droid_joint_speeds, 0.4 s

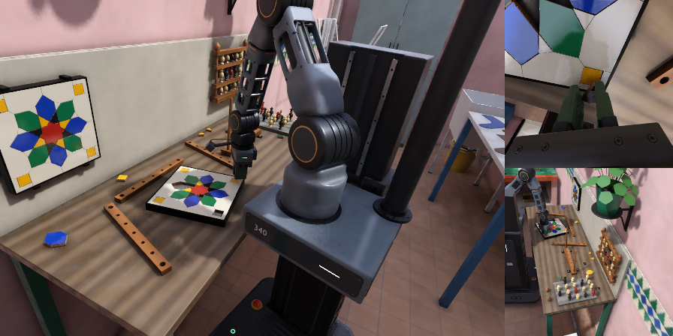R joints 109 32 134 -3 13 -68, -47 -296 57, -1 -1 -100, -62 -78 1, 19. Torso joints 552. Base. Camera 616 210 561, -71 -49 -50, -61 79 10

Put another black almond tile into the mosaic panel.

[-0.69, 0.15, -0.37, 0.01, 0.23, 1.39, 1.00, 0.000, 0.000, 0.000, 0.000]
